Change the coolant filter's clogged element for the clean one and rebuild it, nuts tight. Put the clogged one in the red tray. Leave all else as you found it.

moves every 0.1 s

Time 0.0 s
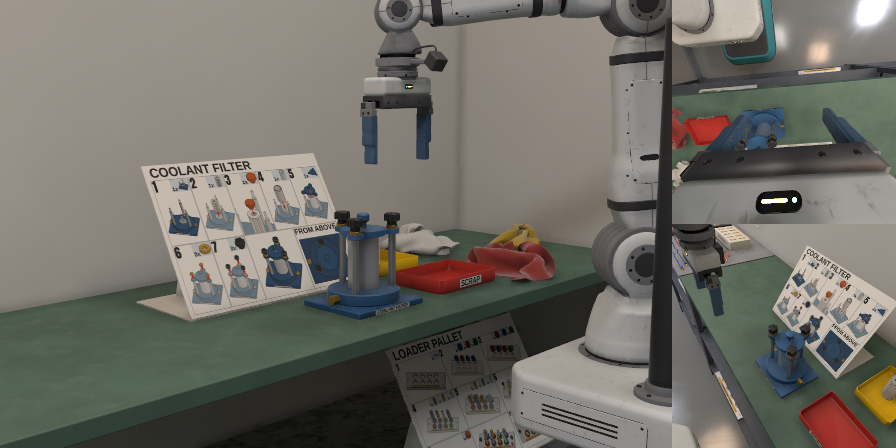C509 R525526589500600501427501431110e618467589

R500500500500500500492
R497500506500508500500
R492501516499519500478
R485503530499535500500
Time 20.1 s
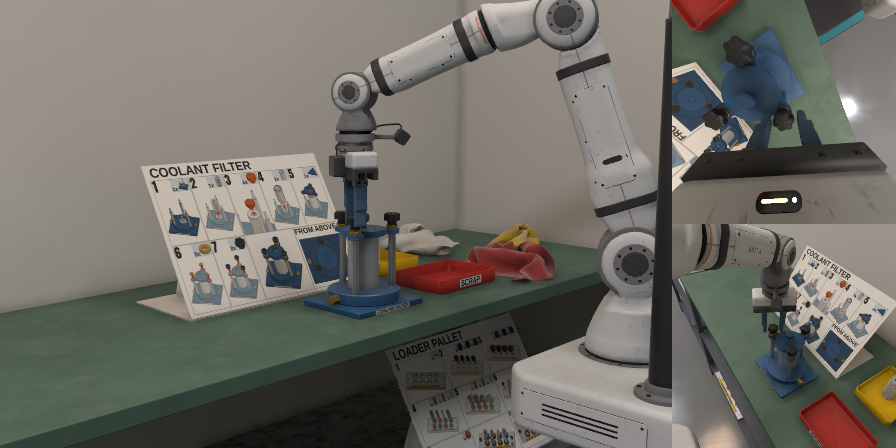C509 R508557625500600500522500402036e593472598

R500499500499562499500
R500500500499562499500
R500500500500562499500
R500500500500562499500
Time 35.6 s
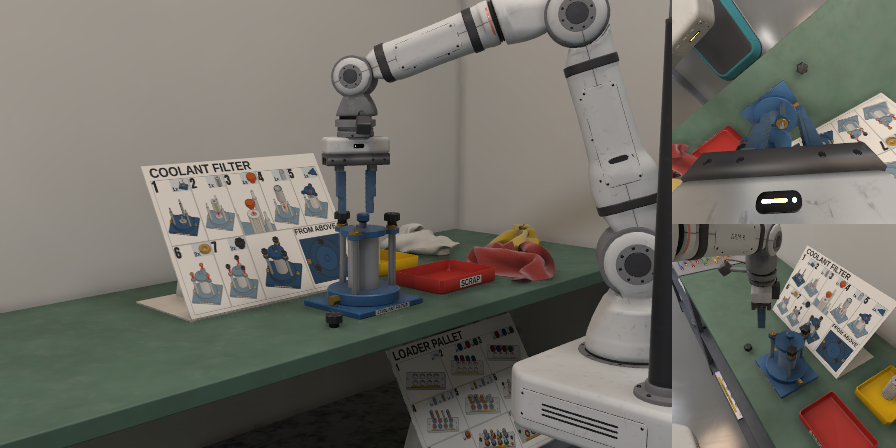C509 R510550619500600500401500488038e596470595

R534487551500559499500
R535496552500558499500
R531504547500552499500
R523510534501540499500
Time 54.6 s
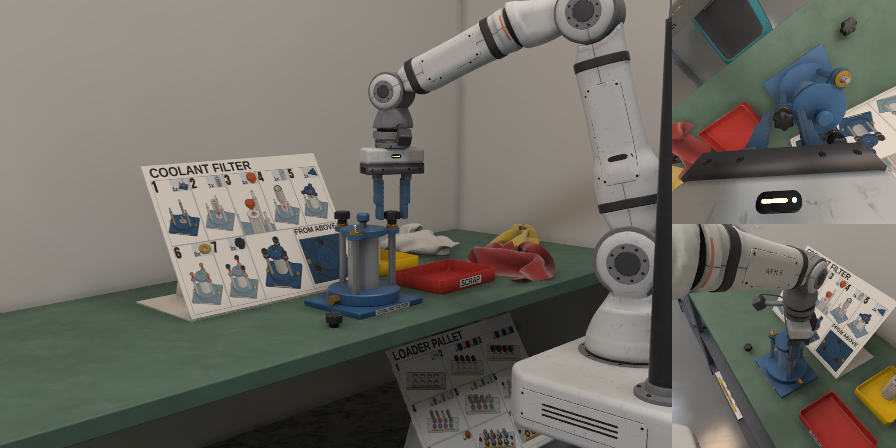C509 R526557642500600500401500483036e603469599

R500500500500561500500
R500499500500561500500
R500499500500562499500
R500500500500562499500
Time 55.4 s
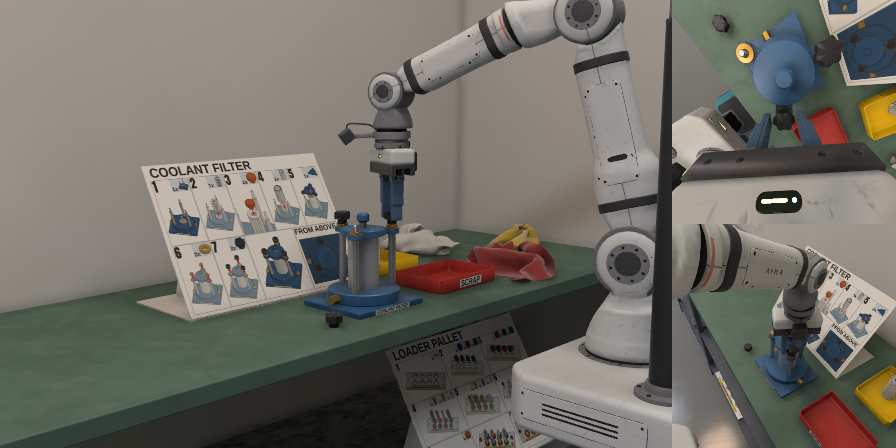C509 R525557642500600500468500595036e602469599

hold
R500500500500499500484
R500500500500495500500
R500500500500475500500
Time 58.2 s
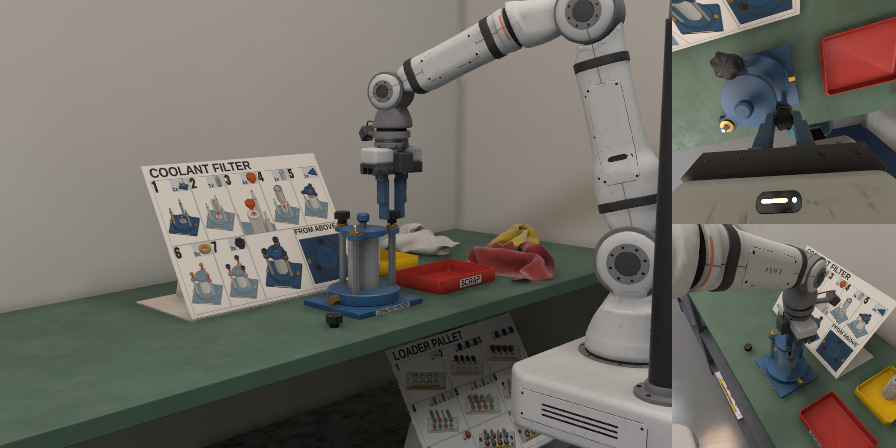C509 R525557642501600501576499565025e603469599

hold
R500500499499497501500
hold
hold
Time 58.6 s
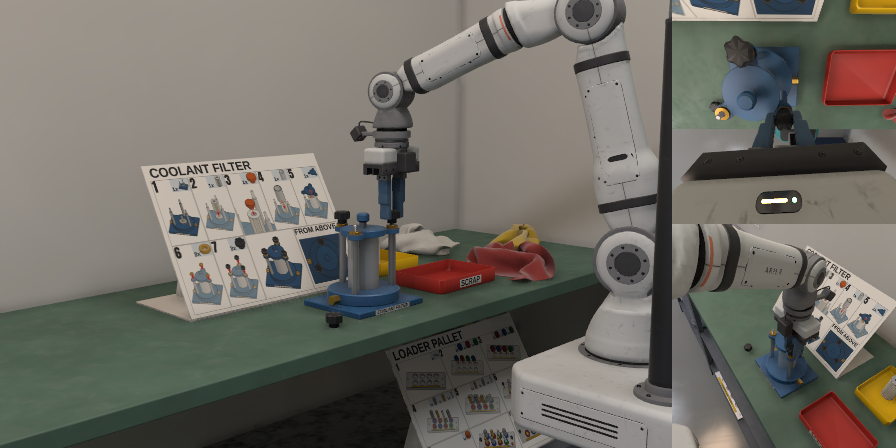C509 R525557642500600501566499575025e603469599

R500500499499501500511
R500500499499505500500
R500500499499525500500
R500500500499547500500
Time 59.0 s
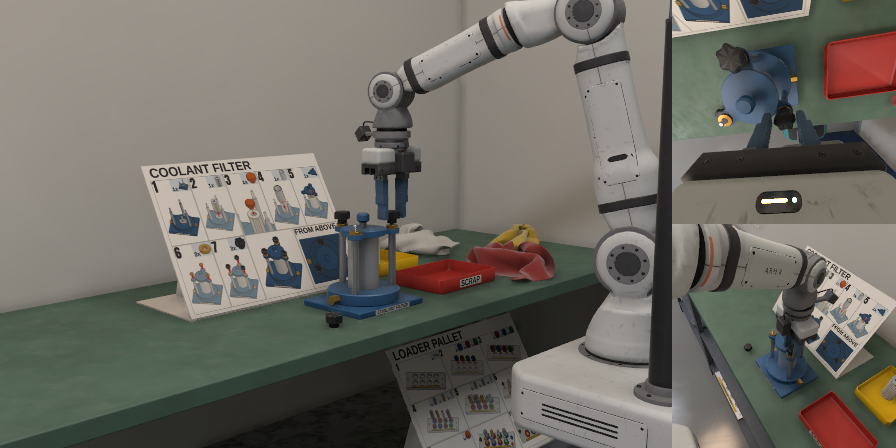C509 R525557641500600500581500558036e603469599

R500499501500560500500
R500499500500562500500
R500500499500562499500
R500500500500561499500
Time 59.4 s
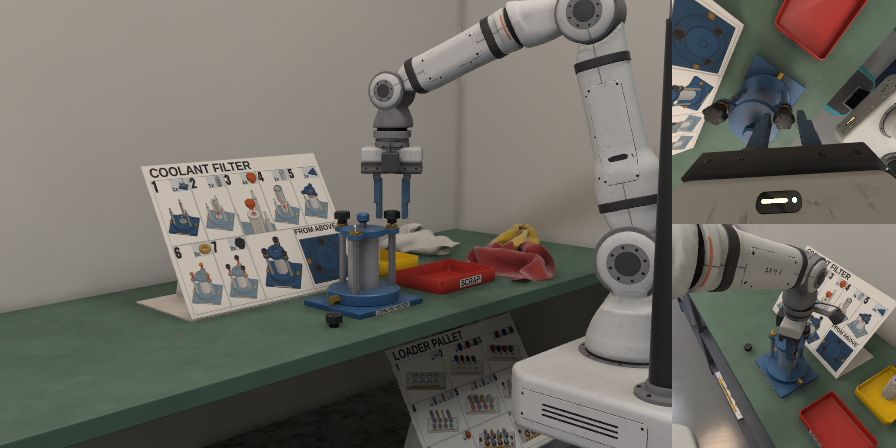C509 R525557642500600500597500476036e603469599

R500500501500561499500
R500499500500562500500
R500500500500562500500
R500500500500562499500
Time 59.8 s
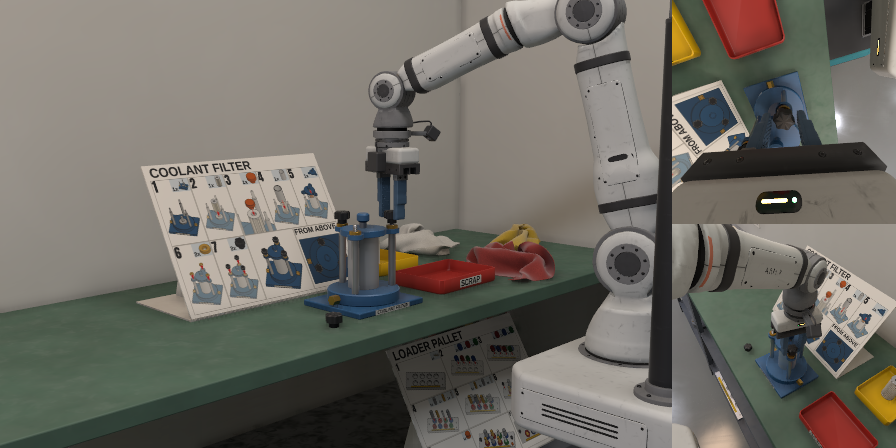C509 R525557642500600500544500410036e603469599

R500500500500562499500
R500500500500562500500
R500500500500561500500
R500500500499561500500
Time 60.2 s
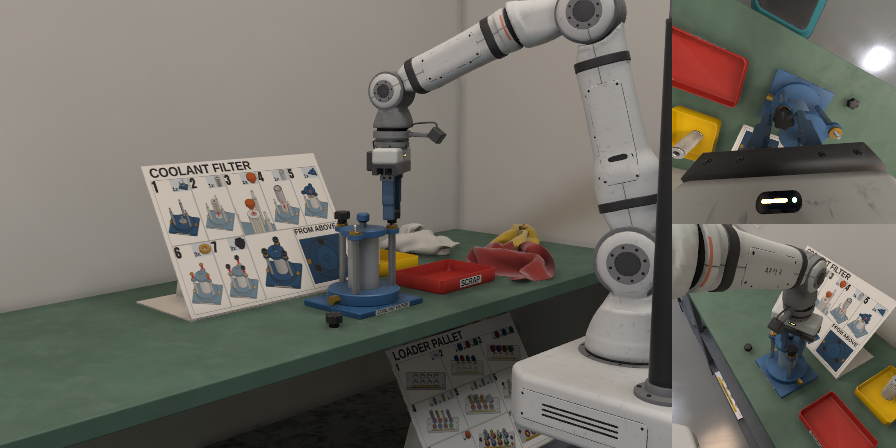C509 R525557642500600500460500408036e603469599

R500500500499562499500
R500500500500562499500
R500500500500562499500
R500500500500562500500
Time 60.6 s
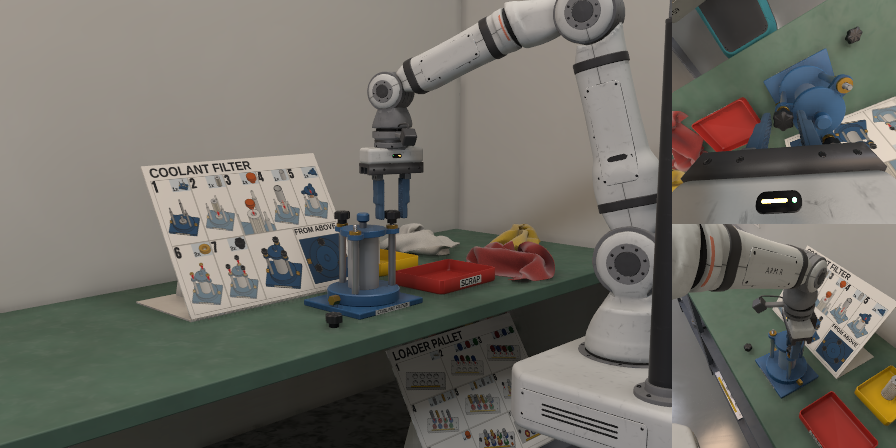C509 R525557642500600500404500472036e602469599

R501499500500562500500
R500499500500561500500
R500500499500561499500
R500500500500562499500
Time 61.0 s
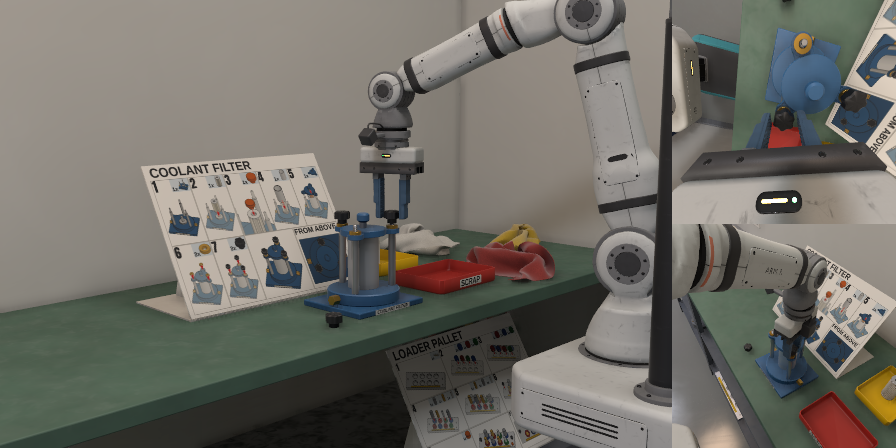C509 R525557642500600500417500555036e603469599

R500500500500562500500
R500499500500558500500
R500500500500537500500
R500500500500515500500
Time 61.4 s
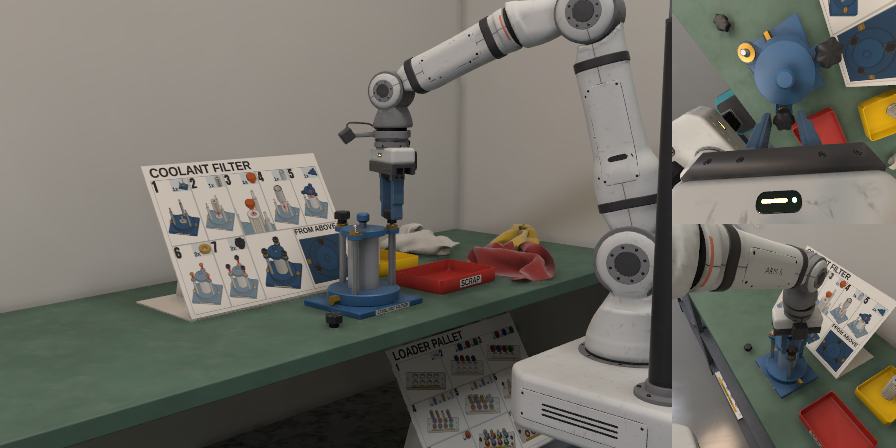C509 R525557642500600500468500595036e603469599

hold
hold
R500500500500499500481
R500500500500495500500
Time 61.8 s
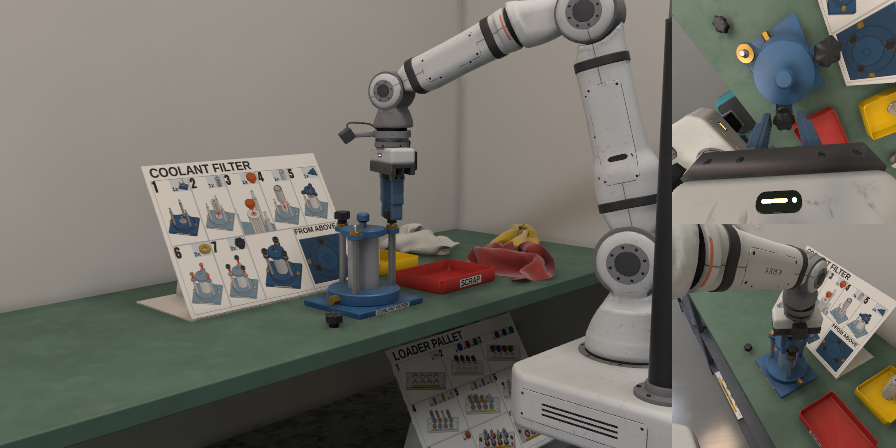C509 R525557642500600500467500595036e603469599

R500500500500475500500
R500500500500453500500
R500500500500441500500
R500500500500439501500
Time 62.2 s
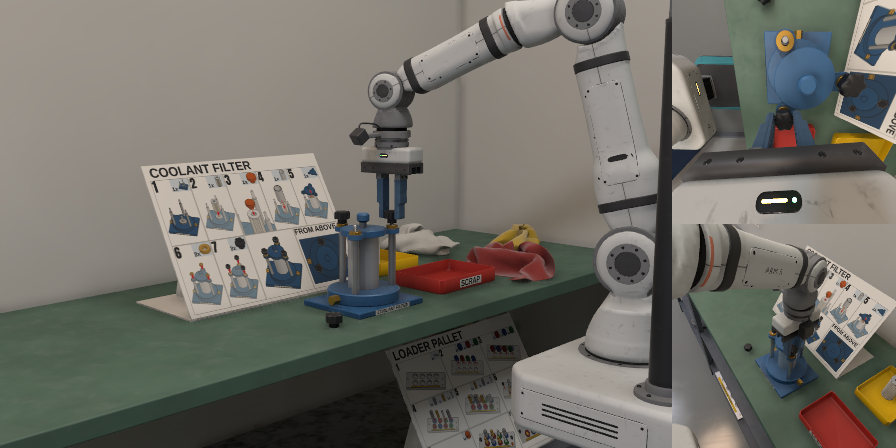C509 R525557642500600500417500556025e603469599

R500500500500438501500
R500500500500438501491
R500500500500438501500
R500500500500438501500
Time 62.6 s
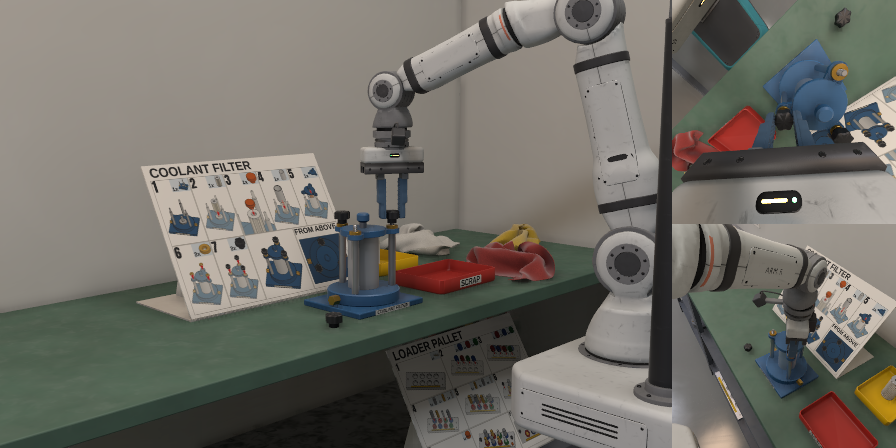C509 R526557642501600500404501473025e603469599

R500500500500438501500
R499500500500438501500
R499500500500438501500
R499500500499439501500
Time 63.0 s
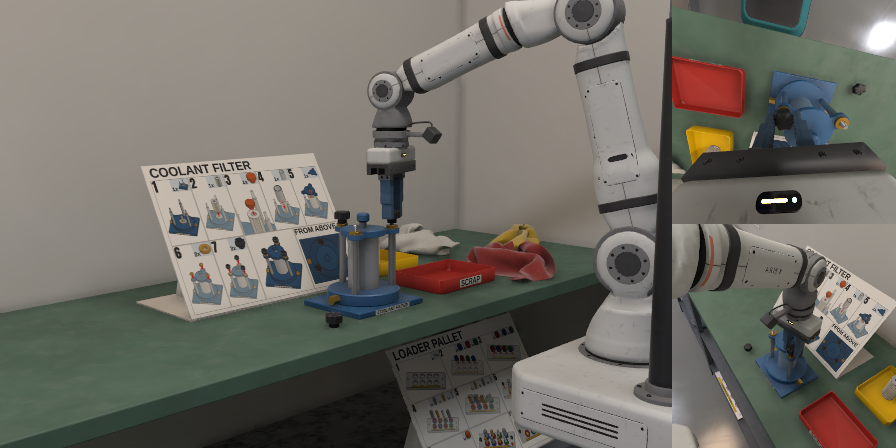C509 R526557642501600501459501409025e602469599

R499500500499439501500
R499500500499438502500
R499500500499438502500
R499500500499438501500
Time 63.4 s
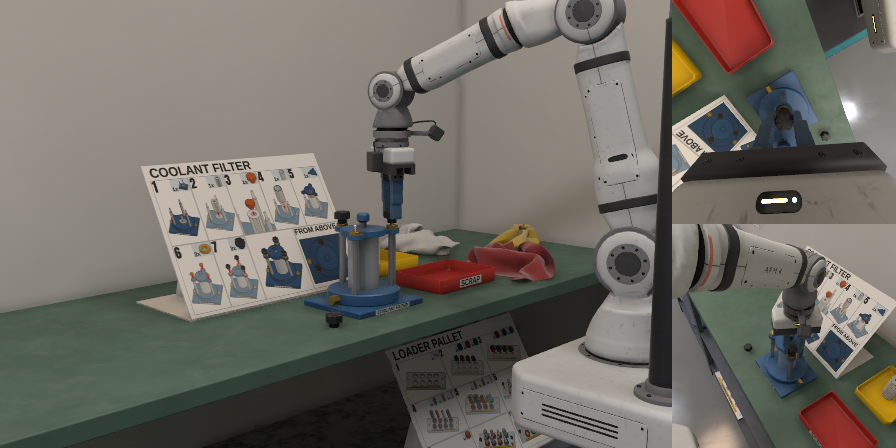C509 R526557642501600501543500410025e603469599

R499500500499438501500
R499500499499438501500
R499500499499438501500
R499500499499438501500
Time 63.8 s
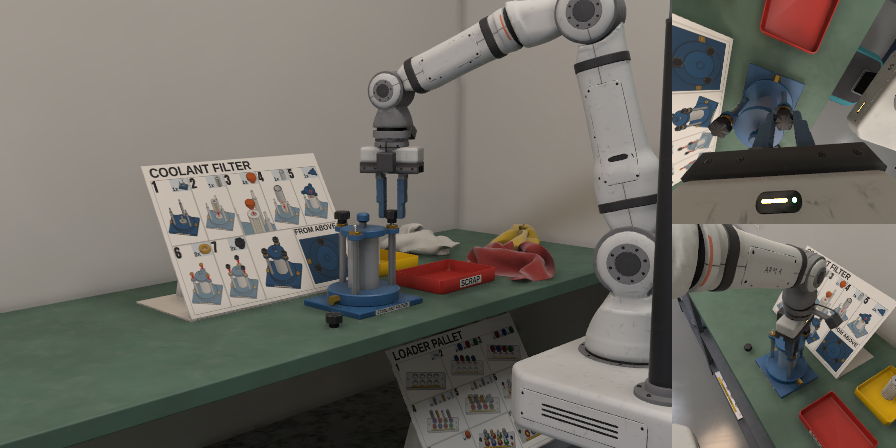C509 R526557642500600501597500475025e603469599

R500499499499439501500
R500499499499439501500
R500498499499438501500
R500497500499442500500
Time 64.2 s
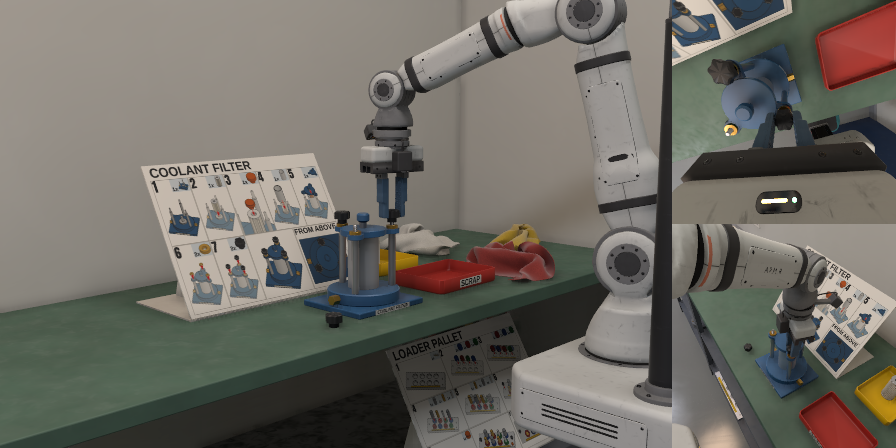C509 R525556642500600500582500558025e603469599

R500498500500462500500
hold
hold
R500500500500500500500
R500499500
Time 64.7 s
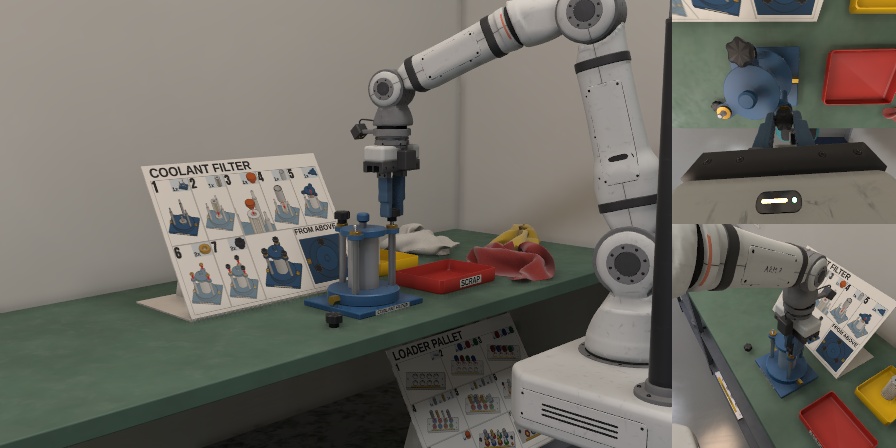C509 R525556642500600500566500575025e603469599

R500492500
R500485499500501500500
R497480498500505500500
R492480494500512500500
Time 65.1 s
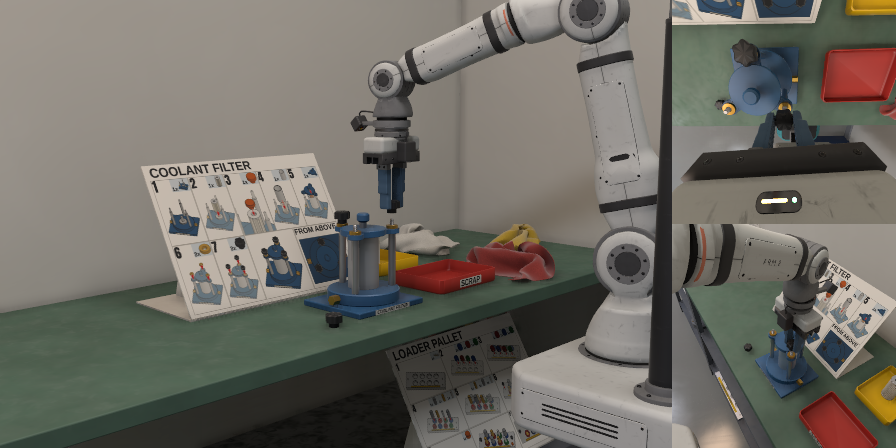C509 R525551641500600500568500573025e604469598

R478483484500526500500
R464489472499540499500
R453495464499549499500
R449500461500553499500
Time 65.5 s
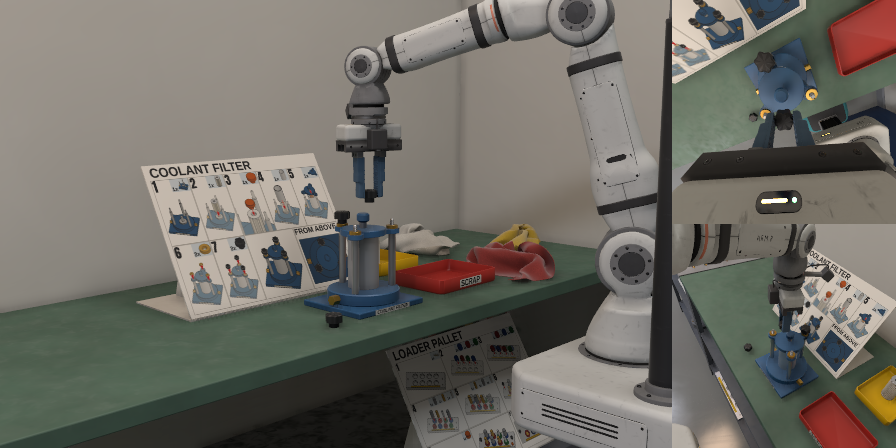C509 R512546632501600500595499532025e597470598

R450508461500555500500
R452518462500556500500
R458532468500556500500
R466545473500556500500
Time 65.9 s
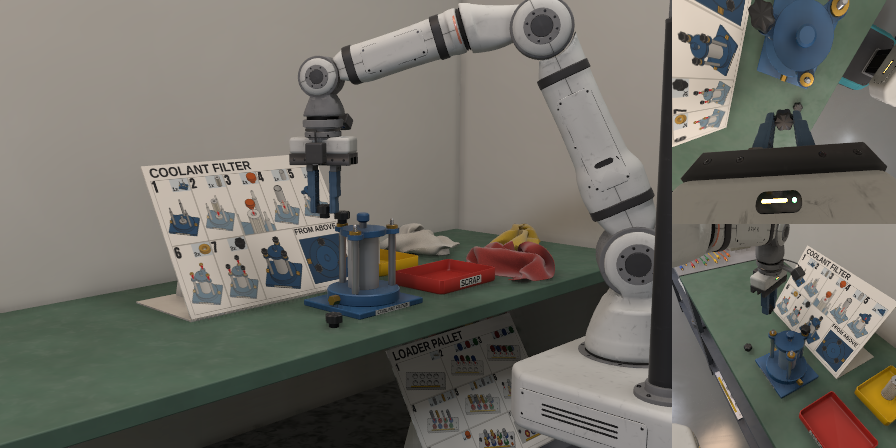C509 R493553617501600501590499456025e581476598

R476556481500556501500
R483561487500556501500
R490563492500555500500
R494562495500553500500
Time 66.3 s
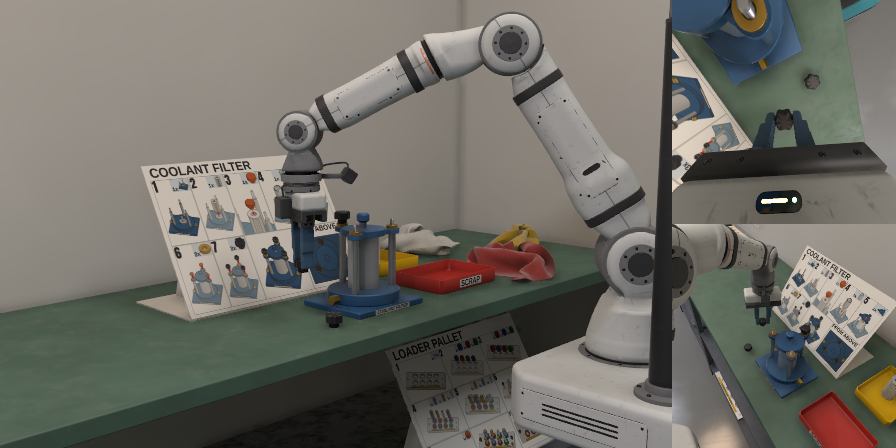C509 R484577611501600500533500405025e569482597

R498552498500544500500
R500538500500532501500
R501524500500517501500
R501514500500506500500
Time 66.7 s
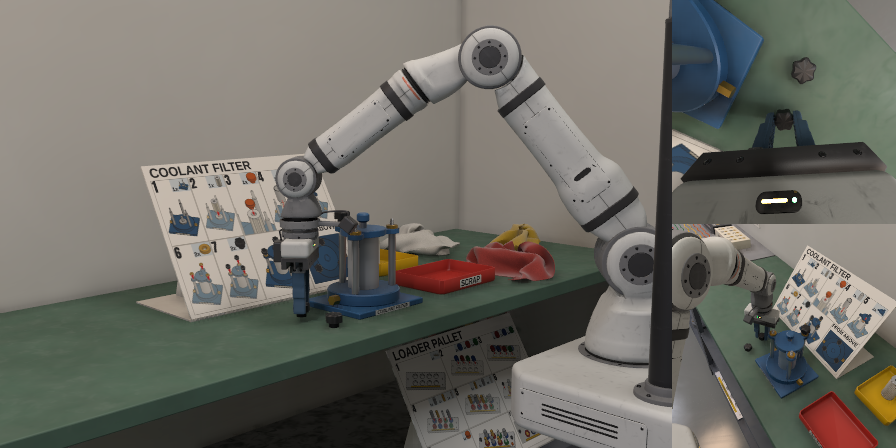C509 R484594610500600500486500401025e562487598

R500506500
R500502500500500500500
hold
hold
R500501500500500500513
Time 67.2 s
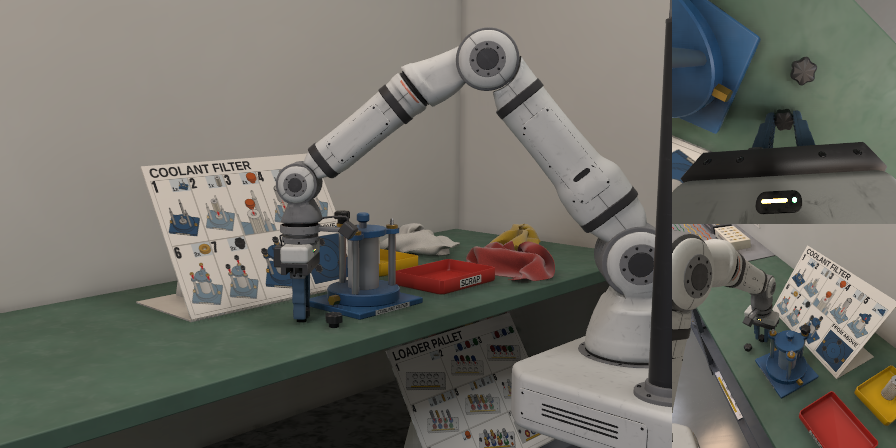C509 R484595610500600500485500401025e561487598

hold
hold
hold
hold
hold
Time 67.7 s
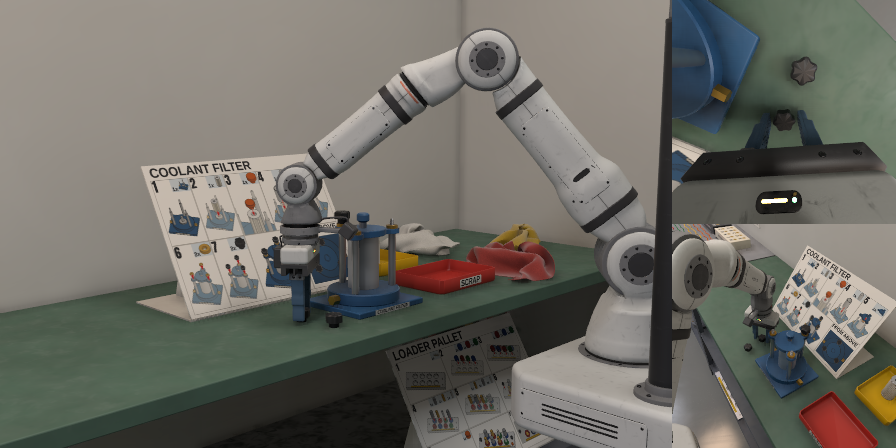C509 R484596610500600500485500401038e561487598

R500495500
R500488500
R500478500500506500500
R500469500500517500500
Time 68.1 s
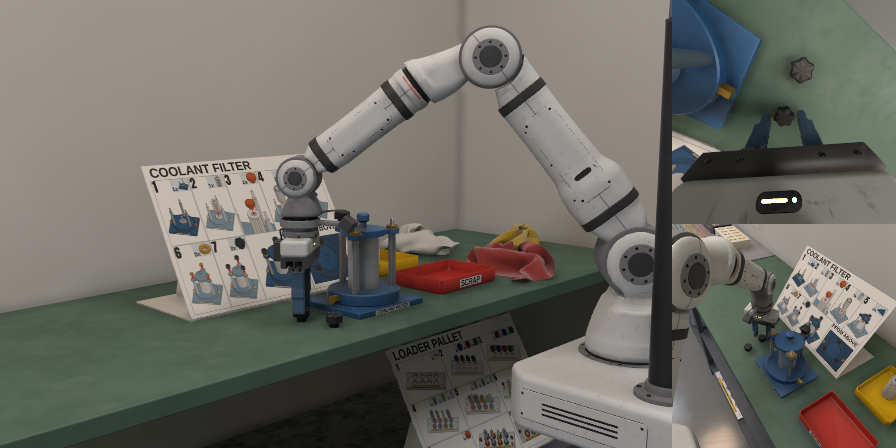C509 R484591610500600500482500402038e563486598

R500457502500530500500
R502447504500543499500
R503439508500551499500
R505438512500553500500
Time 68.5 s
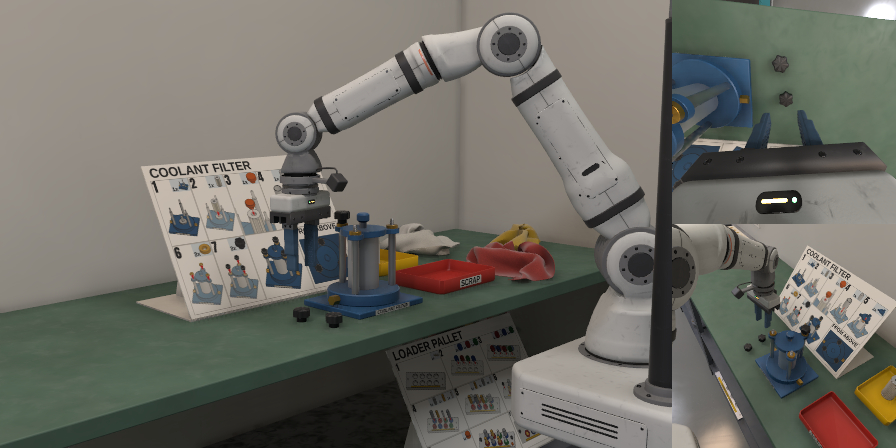C509 R484571612500600500433500426038e571481597

R509442520500554500500
R514448530499554499500
R519461541499554499500
R523477551500554499500
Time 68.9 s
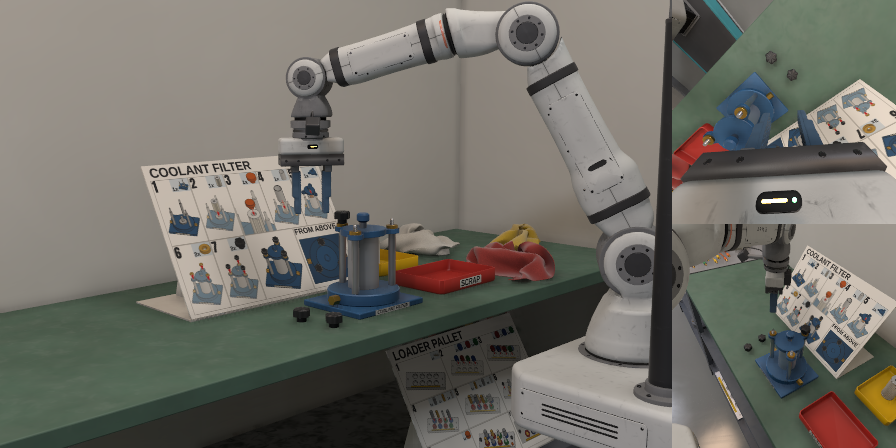C509 R490550623500600499400500492038e579477600

R526492555501553499500
R526500555500551499500
R522506545500544500500
R515511531501532500500
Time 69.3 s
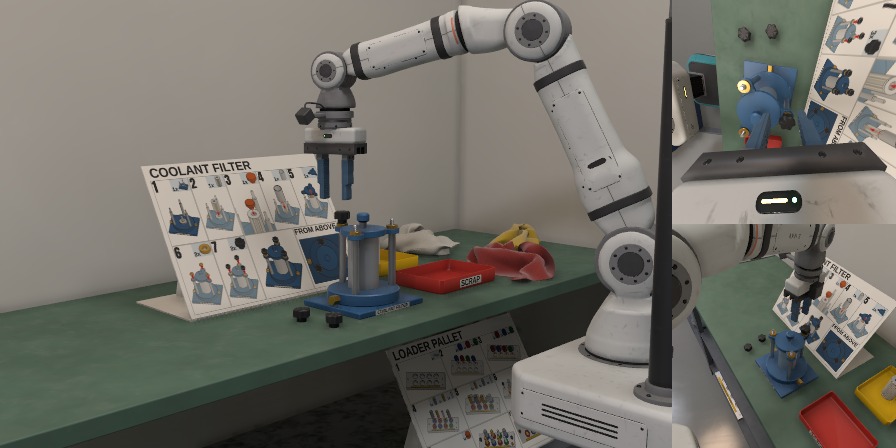C509 R500548644500600499419500559038e584476606

R507511516501519499500
R502506506
R501501502500502500500
hold
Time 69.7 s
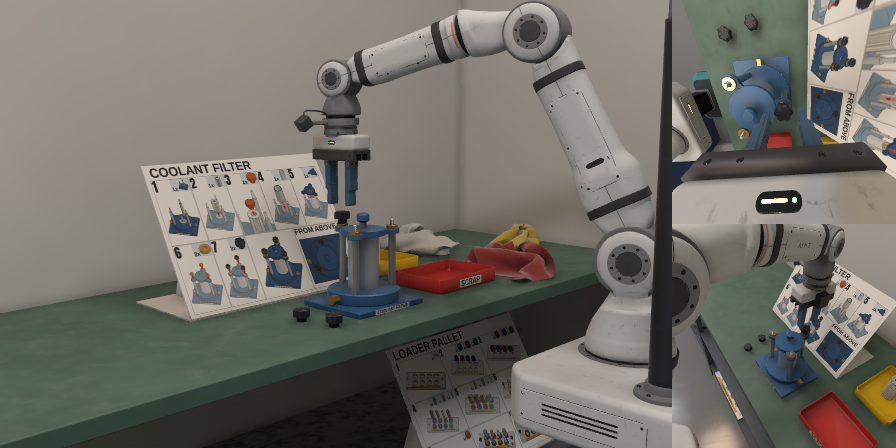C509 R502551649500600500431500572038e584476608

R500500499
R499505499
R500513499
R501517499
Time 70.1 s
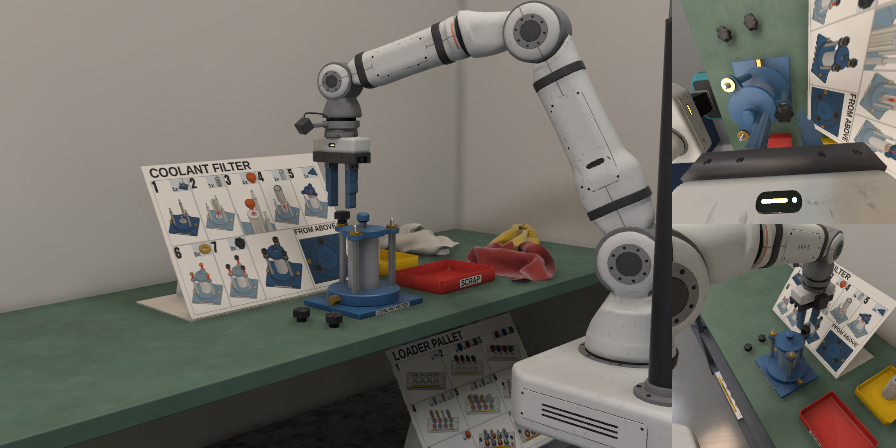C509 R502553648500600500431500572038e584476608

R501516500
R500511500
hold
hold
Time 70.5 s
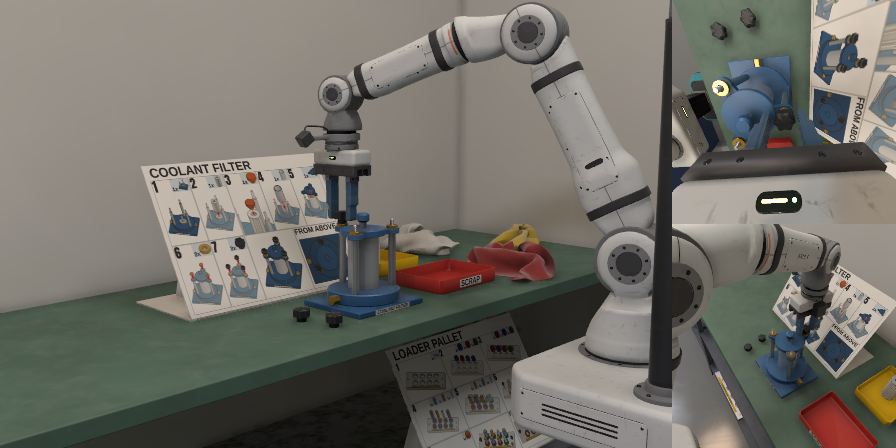C509 R502558648500600500431500572038e583477608

hold
R500499500501500500479
R500499500500496500500
R500499500500475500500
R500499500500453501500
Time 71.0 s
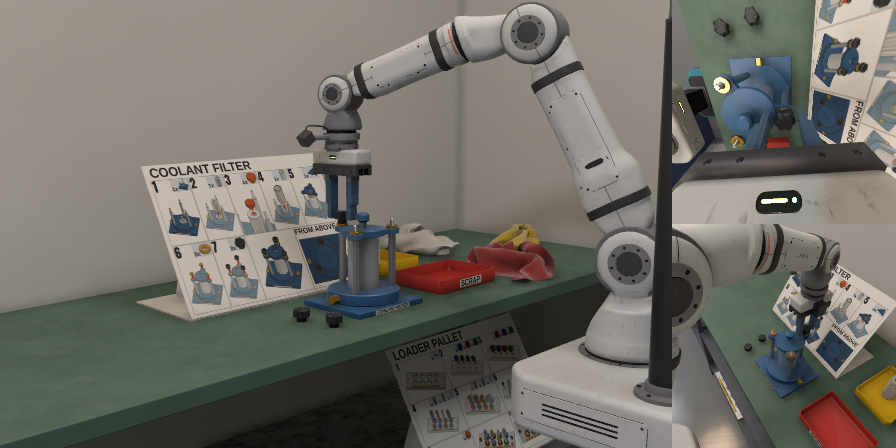C509 R502558648500600500422500563038e583477608

R500500500500440501500
R501500500500438500500
R500500500500438500500
R500500500500438501500
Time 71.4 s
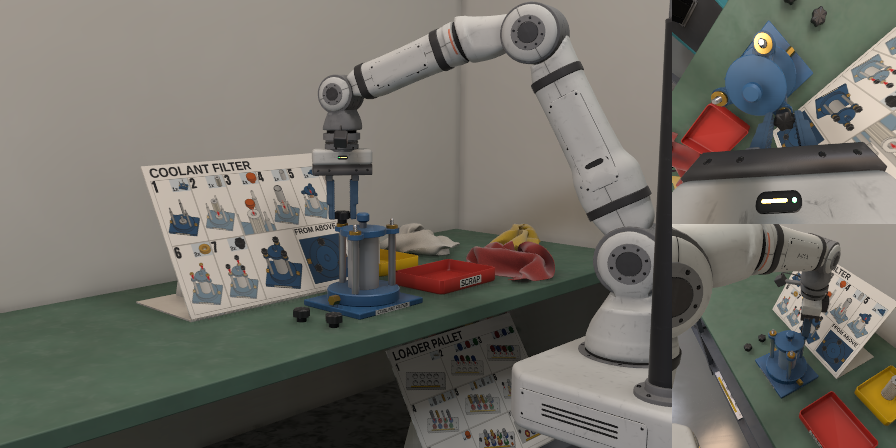C509 R502558648500600500402500482027e583477608

R500499499500438501500
R500499499500438501500
R500499499500438501500
R500499499500438501491
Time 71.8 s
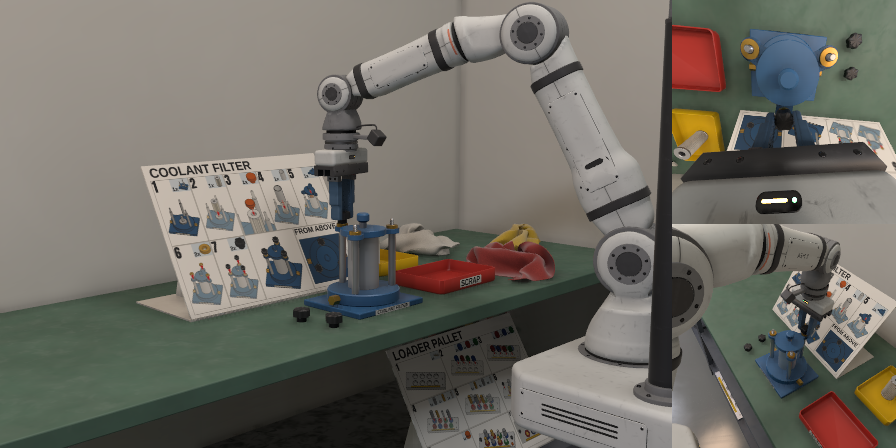C509 R502558648501600500450500413025e583477608

R500499499500438501500
R500499499500437501500
R500499499499437501500
R500499499499438501500
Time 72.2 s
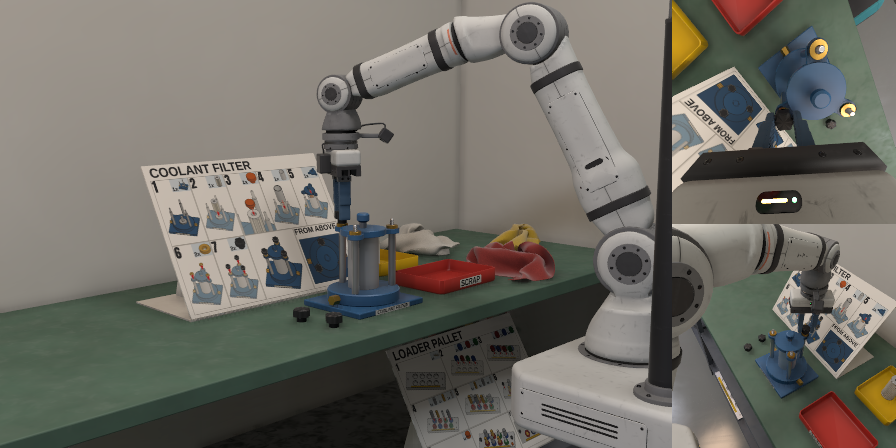C509 R502558649501600501536500407025e583477608

R500499499499438502500
R500499499499438501500
R500499499499438501500
R500499499499438501500
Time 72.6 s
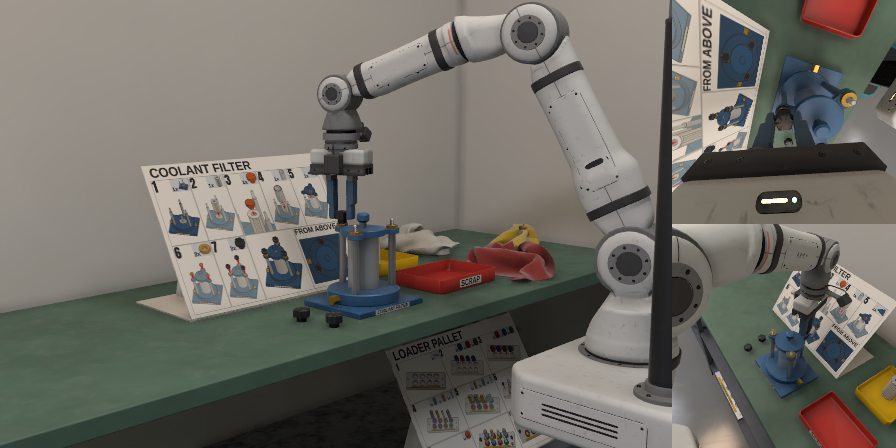C509 R502558649501600501594500467025e583477608

R500499499499438501500
R500499499499438501500
R501499499499437501500
R501499499499441501500
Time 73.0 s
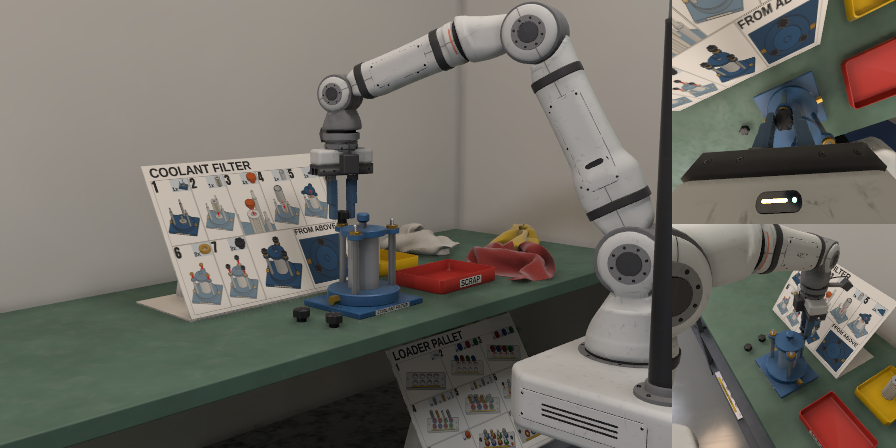C509 R502558649500600501585499552025e583477608

R501499499499462500500
R501499499499485500500
hold
hold
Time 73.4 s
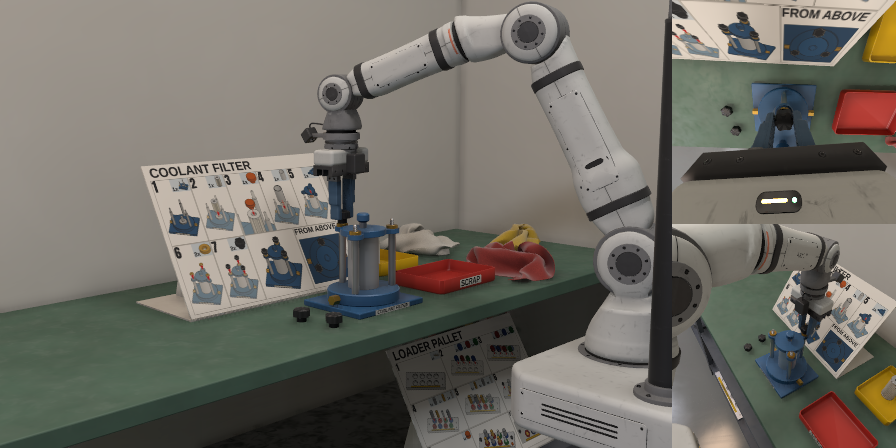C509 R502558649500600501563499578025e583477608

R501499499499501500511
R501499499499505500500
R501499499499526500500
R501499499499548500500
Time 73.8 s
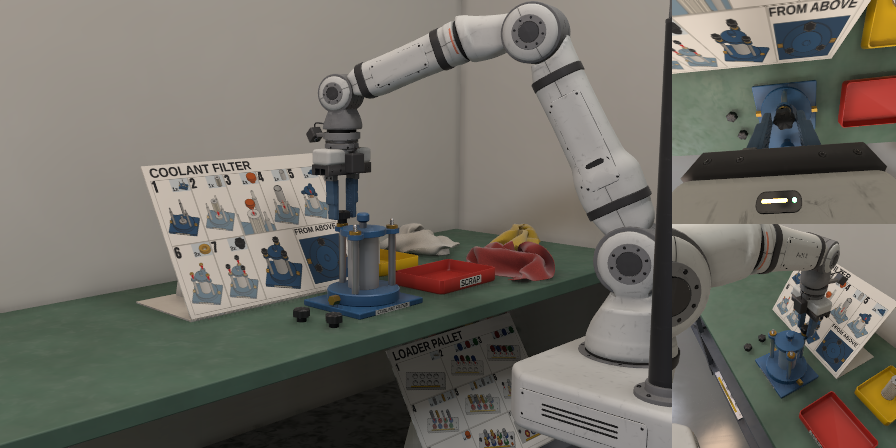C509 R502558648500600500579500561036e583476608

R500500500499560500500
R500500500500561499500
R500500500500561499500
R500500500500562499500
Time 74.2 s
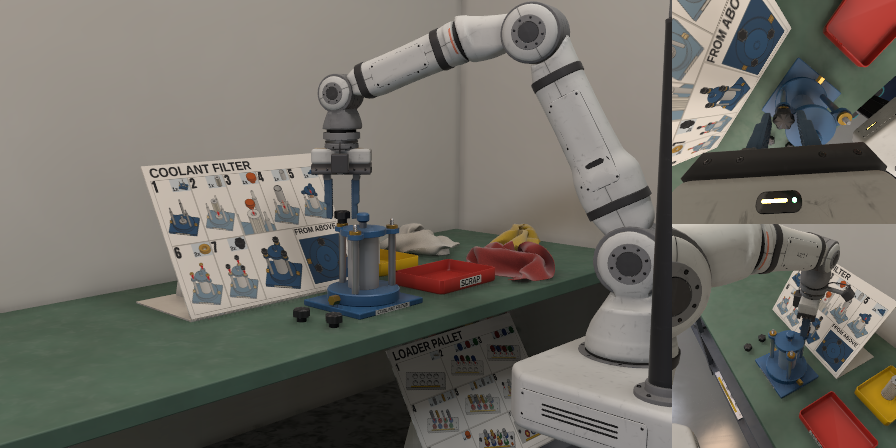C509 R502558648500600500598500480036e583477608

R500500500500562500500
R500500500500562500500
R500500500500562500500
R500500500500562499500
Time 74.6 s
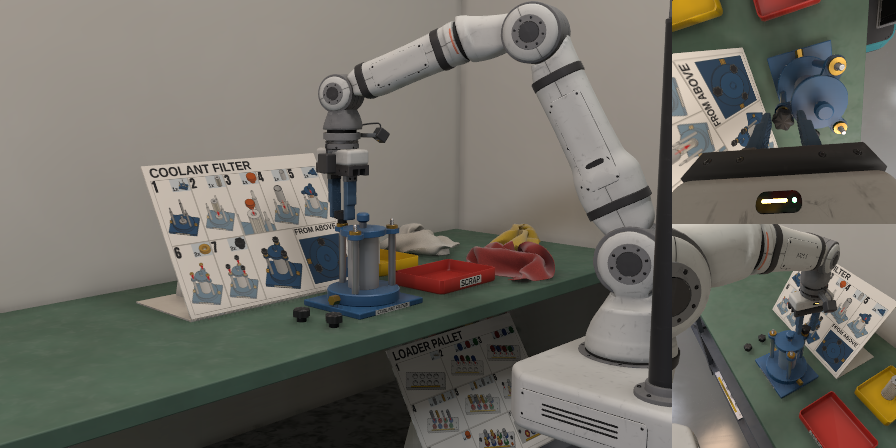C509 R502558648500600500547500412036e583477608

R500500500499562499500
R500499500499561500500
R501499500500561500500
R501500500500562499500
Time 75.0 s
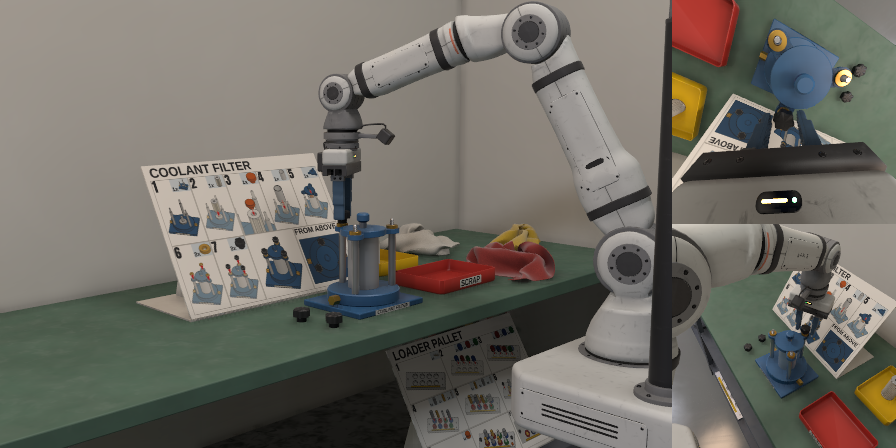C509 R503558648500600500463500407036e583476608

R500500500500562499500
R500500500500562499500
R500499500500561500500
R500500499500562500500
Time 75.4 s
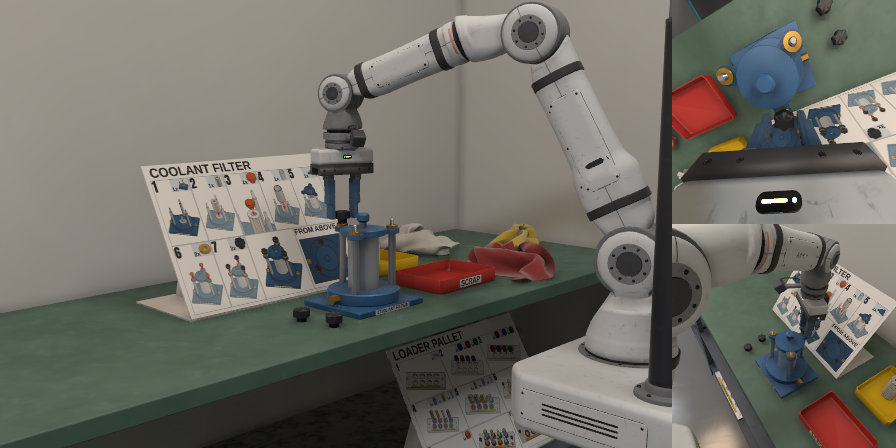C509 R502558648500600500405500468036e583477608

R500500500500562500500
R500500500500562499500
R500499500500561500500
R500500500500561500500
